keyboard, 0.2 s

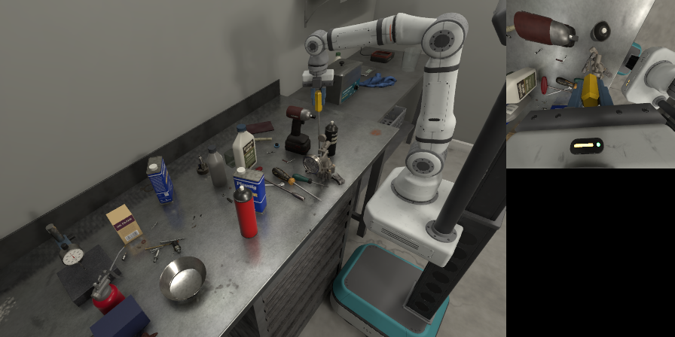R 210 531 1022, 7 100 -1, 96 -7 -28, 25. Base. Camera 853, -6 64 77, 100 10 0

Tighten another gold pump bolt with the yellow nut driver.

> a5 f2 s6 k1 q10 x10
